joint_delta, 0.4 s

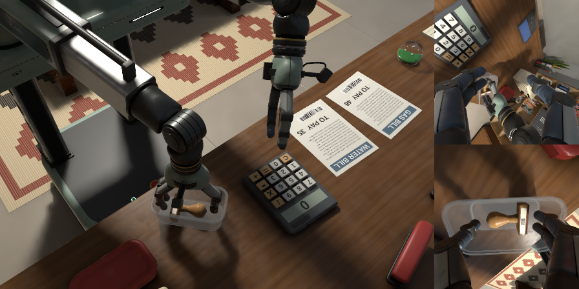R joints -12 84 159 -2 -84 150, 620 -61 41, 0 -3 -100, -74 -67 2, 91, tips 0 -55 146, 12 54 147, -12 54 147. L joints 5 98 124 31 -72 131, 702 104 233, 44 -45 -77, 60 -50 63, 70, tips 0 44 146, 12 -43 146, -12 -43 147. Torso joints 603. Camera 1029 -300 859, -48 38 -79, 62 78 -1

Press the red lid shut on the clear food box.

R521552479510486377524t500488500i500512500m500512500 L500500500500500500501t500500500i500500501m500500500
